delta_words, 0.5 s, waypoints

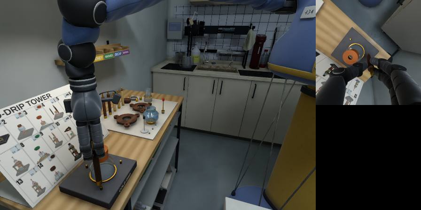R -175 308 386, 1 100 -2, 33 -2 -95, 5, tips 0 -12 176, 15 13 178, -15 17 178. Base. Camera 492, 0 40 91, 100 -1 0

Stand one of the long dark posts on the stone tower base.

R right 3 down 17 close 5t500505498i500498499m500494498 B500500500
